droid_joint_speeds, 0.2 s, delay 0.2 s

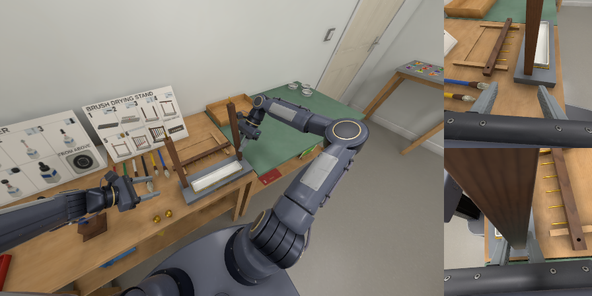R joints 61 44 67 84 -27 87 -85, 441 -301 969, -17 53 -83, 99 9 -14, 24. L joints -7 16 -19 126 60 48 41, 395 101 978, 24 -78 -57, -97 -23 -10, 64. Torso joints 491. Base. Camera 44 -33 1503, 60 -27 -75, -41 -91 0

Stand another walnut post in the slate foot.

[0.23, 0.06, 0.12, 0.06, 0.09, -0.09, -0.22, 1.00, 0.00, 0.00, 0.00, 0.00, 0.00, 0.00, 0.00, 0.42, 0.000, 0.000, 0.000, 0.00]
